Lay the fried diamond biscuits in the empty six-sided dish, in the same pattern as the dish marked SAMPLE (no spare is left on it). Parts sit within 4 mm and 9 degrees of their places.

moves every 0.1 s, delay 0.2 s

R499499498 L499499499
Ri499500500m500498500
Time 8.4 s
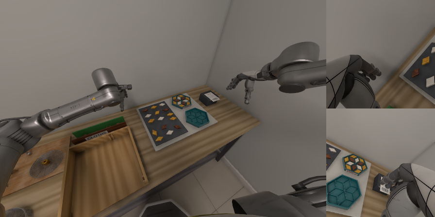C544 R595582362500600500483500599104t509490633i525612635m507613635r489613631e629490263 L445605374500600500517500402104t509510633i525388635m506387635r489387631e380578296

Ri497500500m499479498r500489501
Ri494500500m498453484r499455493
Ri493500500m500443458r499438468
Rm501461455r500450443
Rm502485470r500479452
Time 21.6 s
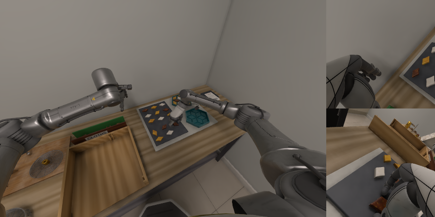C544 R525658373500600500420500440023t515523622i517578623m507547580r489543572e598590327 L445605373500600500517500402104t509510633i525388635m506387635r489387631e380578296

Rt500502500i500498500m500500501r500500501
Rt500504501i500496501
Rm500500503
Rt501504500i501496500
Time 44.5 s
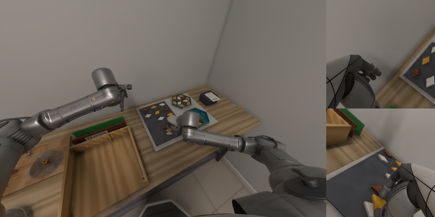C544 R517648357497600504445495583012t516531622i518570624m507547573r489544565e615612299 L445605373500600500517500402104t509510633i525388635m506387635r489387631e380578296

R536498523502518500500
R536498523503518500500
R536498522503518500500
R536499522502518500500
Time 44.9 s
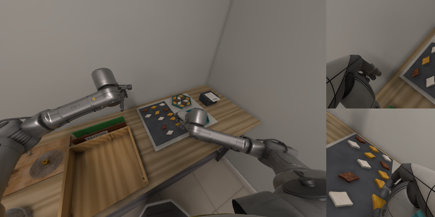C544 R533648368497600507470492595012t516531622i518570624m507547573r489544565e619611295 L445605373500600500517500402104t509510633i525388635m506387635r489387631e380578296

R535499523502518500500
R535500523503519499500e499501500
R535500523503519499500
R535500523502518499500
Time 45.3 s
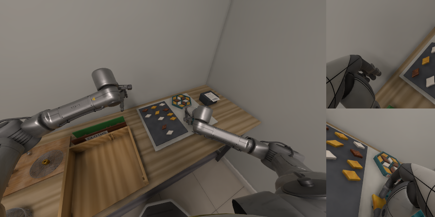C544 R549648378499599510496490599012t516531622i518570624m507547573r489544565e620612293 L445605373500600500517500402104t509510633i525388635m506387635r489387631e380578296

R535501523502518499500
R535502523503518499500
R534503523503518499500e492502508
R533503522502518499500e491501510
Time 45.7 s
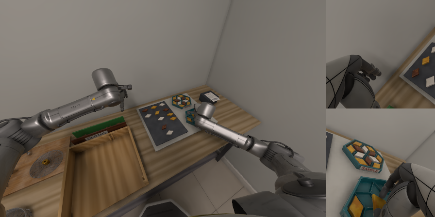C544 R564648388503599513523487597012t516531622i518570624m507547573r489544565e619613293 L445605373500600500517500402104t509510633i525388635m506387635r489387631e380578296

R529504519502518498500e488503511
R524504516502517498500e486504511
R515504511502514498500
R508505505502510499500
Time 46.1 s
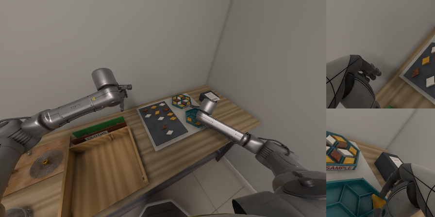C544 R578650397507599514547484587012t516531622i518570624m507547573r489544565e615613297 L445605373500600500517500402104t509510633i525388635m506387635r489387631e380578296

R503503501501505499500
hold
hold
R499504499
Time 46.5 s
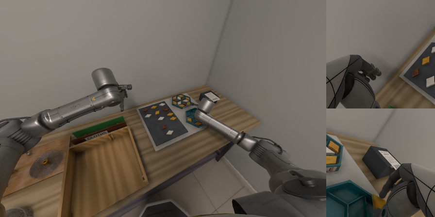C544 R582652400510598515557482580012t516531622i518570624m507547573r489544565e612615298 L445605373500600500517500402104t509510633i525388635m506387635r489387631e380578296

R499509499t500503499i500497499r500500499
R500509499t500501500i500499500
R500505499t500499500i500501500r500500501
R500502499r500500501
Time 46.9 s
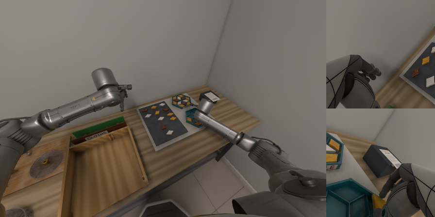C544 R582655400511598514557482580012t516531622i518570624m507547573r489544565e612616297 L445605373500600500517500402104t509510633i525388635m506387635r489387631e380578296

Rt500498500i500502500
R499494499t499496500i499505500m500500503r500499502
R498489499t499495500i499505500m500500505r500499504
R491485497499498501500m500500506r500499504
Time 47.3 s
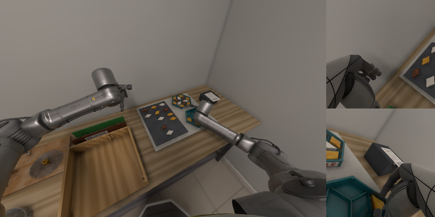C544 R582656400511598515557482580014t516529622i518572624m507547573r489544566e611616297 L445605373500600500517500402104t509510633i525388635m506387635r489387631e380578296

R481485495498496501500r500500503
R467487493497494501500e491498511
R455490491497493502500m500500501e485501513
R448493489497492502500e479504513
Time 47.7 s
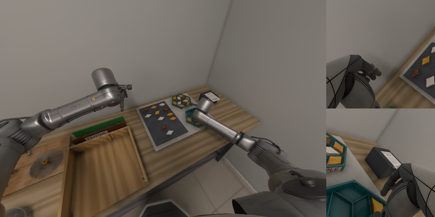C544 R576651399509599513554484583020t515525622i517576624m507547579r489543570e610615300 L445605373500600500517500402104t509510633i525388635m506387635r489387631e380578296

R445496488496492502500e475506513
R444499488496492502500e472507514
R444500488496492502500e470507514
R444502488496492502500e468506513
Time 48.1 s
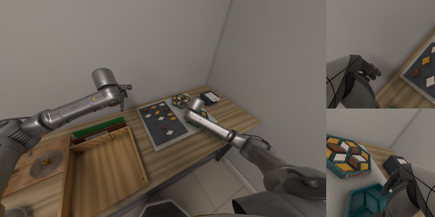C544 R554649394505599509544490589020t515525622i517576624m507547580r489543571e601618305 L445605373500600500517500402104t509510633i525388635m506387635r489387631e380578296

R446503488496492502500e468505512
R453505490496493502500r500500501e472504510
R462507491497493502500
R475508494497494501500
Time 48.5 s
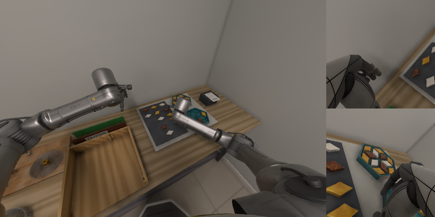C544 R531650389502600504534496594020t515525622i517576624m507547580r489543571e588620309 L445605373500600500517500402104t509510633i525388635m506387635r489387631e380578296

R485508496498496501500
R494504498499498501500
hold
hold
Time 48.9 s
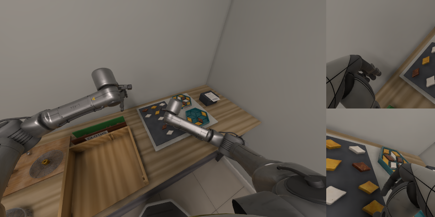C544 R521654387500600500527500596020t515525622i517576624m507547580r489543572e584621310 L445605373500600500517500402104t509510633i525388635m506387635r489387631e380578296

hold
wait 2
R502499500
hold
hold
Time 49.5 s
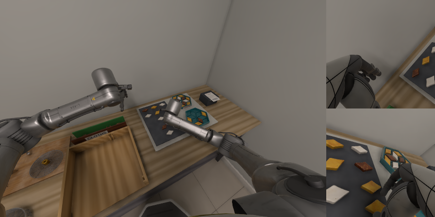C544 R521654387500600500527500596020t515525622i517576624m507547580r489543572e584621310 L445605373500600500517500402104t509510633i525388635m506387635r489387631e380578296

hold
R500505499
R499510498t500502500i500498500
R500509498t501505500i501494500
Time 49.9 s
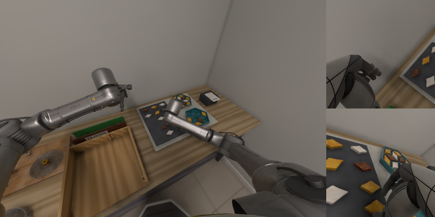C544 R521654388500600500527500596020t515525622i517576624m507547580r489543572e584621310 L445605373500600500517500402104t509510633i525388635m506387635r489387631e380578296

R500504499t501505500
Rt501505500i501494500
R500500499t501505500i500494500
Rt500501499i500498499
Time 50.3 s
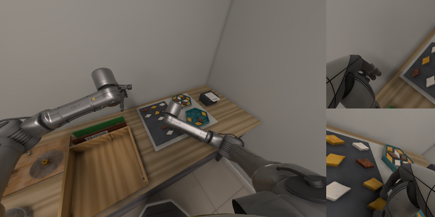C544 R521657387500600500527500596013t516529622i518571624m507547580r489543572e584622309 L445605373500600500517500402104t509510633i525388635m506387635r489387631e380578296

R500499499t500504499i500497498m500500498r500500498
R500495499m500500496r500500497
R502489499500499500500t500505499i500496499r500500497
R508484499499495500500t500504499m500500497r500500497
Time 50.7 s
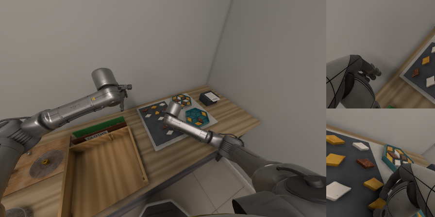C544 R521657387500600500527500596012t516530622i518569624m507547578r489544570e584622309 L445605373500600500517500402104t509510633i525388635m506387635r489387631e380578296

R517482498498491501500t500504499i501496499m500500497r500500497e523488503
R532484497497488501500e537484498
R545487496496486501500t500504499m500500498r500501498
R552490496496485501500
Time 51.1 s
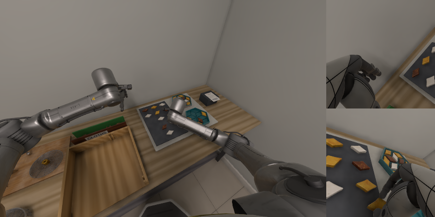C544 R528650387500600497515503599012t516530622i518569624m507547574r489544566e594618309 L445605373500600500517500402104t509510633i525388635m506387635r489387631e381578296

R555494495496484500500
R556496495496485500500
R555498495496485500500
R555500495496485499500
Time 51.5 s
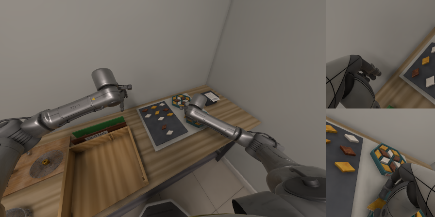C544 R551648385501600491492509599012t516530622i518569624m507547573r489545565e615609301 L445605373500600500517500402104t509510633i525388635m506387635r489387631e380578296

R554502496496485499500
R547504496496486499500
R538506496496487499500
R525507497497489499500
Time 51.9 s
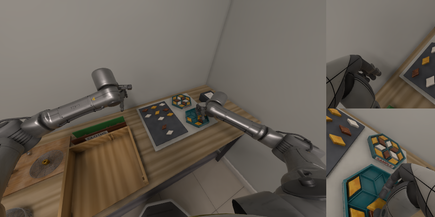C544 R573649383504599486471515595012t516530622i518569624m507547573r489545565e630598294 L445605373500600500517500402104t509510633i525388635m506387635r489387631e380578296

R514506498498492499500
R506504499499496499500
hold
R499499499500500500500
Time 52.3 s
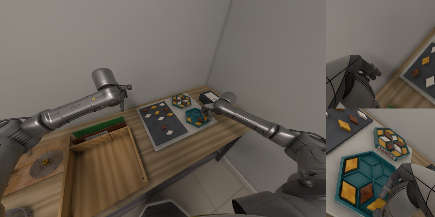C544 R581652383508598483460518590012t516530622i518569624m507547573r489545565e633594292 L445605373500600500517500402104t509510633i525388635m506387635r489387631e380578296

hold
hold
R499504499500499500500
R498509499t500503499i500497499
R498509499t500501500i500499500
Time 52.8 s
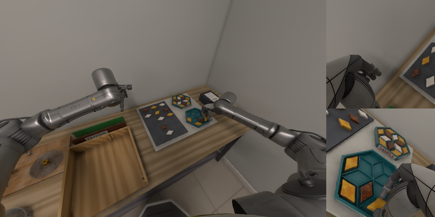C544 R581653383507598483459518589012t516530622i518569624m507547573r489545565e633594292 L445605373500600500517500402104t509510633i525388635m506387635r489387631e380578296

R499505499t500499500i500501500
R500502498
Rt500498500i500502500
R499494499t499496500i499505500m500500503r500499503
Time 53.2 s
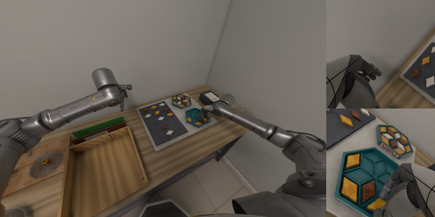C544 R581656383507598483459518589012t516530622i518570624m507547573r489545565e632596292 L445605373500600500517500402104t509510633i525388635m506387635r489387631e380578296

R498489498500499500500t499495500i499506500m500500505r500499504
R491486495501496500500t499497500m500500506r500499505e502493503
R481486491502494501500e501494504
R469487486503492501500r500500502e498501503
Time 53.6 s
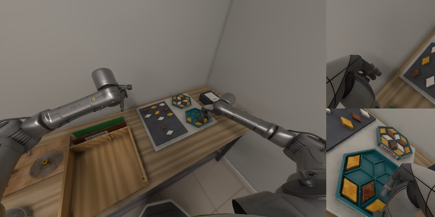C544 R580653382508598484456518588020t515525622i517576624m507547578r489543569e633594292 L445605373500600500517500402104t509510633i525388635m506387635r489387631e380578296

R458490482503490502500i500500499
R452493479503489502500m500500501
R449495478503489502500
R448498477502489502500
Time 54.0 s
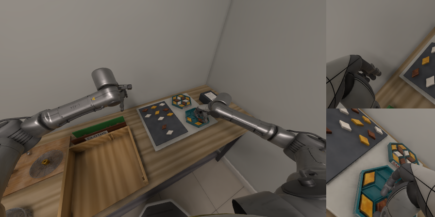C544 R564649376508599490444513582020t515525623i517576623m507547580r489543571e632596293 L445605373500600500517500402104t509510633i525388635m506387635r489387631e380578296

R449499478502489503500
R449500478502489503500
R448501477502489503500
R448503477502489503500
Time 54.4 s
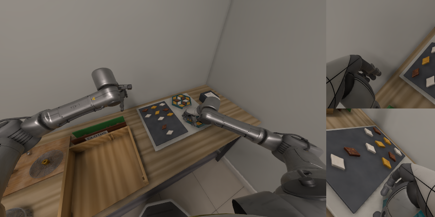C544 R542649367506600494431508572020t515525623i517576623m507547580r489543571e625603296 L445605373500600500517500402104t509510633i525388635m506387635r489387631e380578296

R451505478502490503500
R456505481502490503500
R464506484502490503500
R476507489502492503500
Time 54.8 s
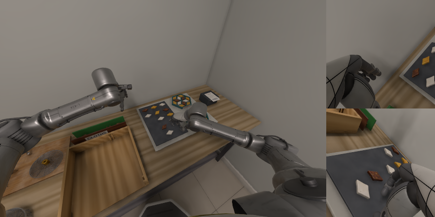C544 R521651358503600498421503561020t515525622i517576623m507547580r489543571e615611300 L445605373500600500517500402104t509510633i525388635m506387635r489387631e380578296

R487507493501494502500
R495504496
R499501498
hold
